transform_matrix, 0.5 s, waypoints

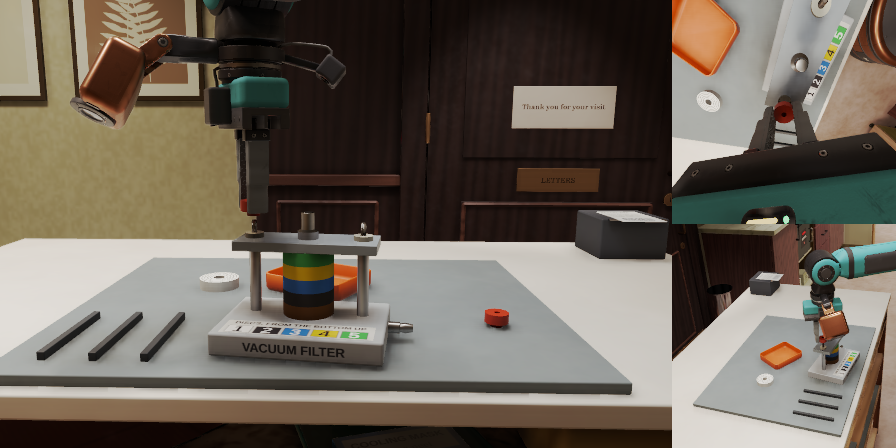R 764 18 158, 1 0 -100, -100 9 -1, 24. Base. Camera 219 211 231, 87 -47 -17, -47 -88 0
matrix: -0.088 -0.996 0.005 0.764 -0.996 0.088 -0.001 0.018 0.000 -0.005 -1.000 0.158; gripper: 0.024
base: 0.000 0.000 0.000

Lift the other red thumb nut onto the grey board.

matrix: -0.618 -0.786 0.001 0.885 -0.786 0.618 -0.006 0.084 0.004 -0.005 -1.000 0.121; gripper: 0.000
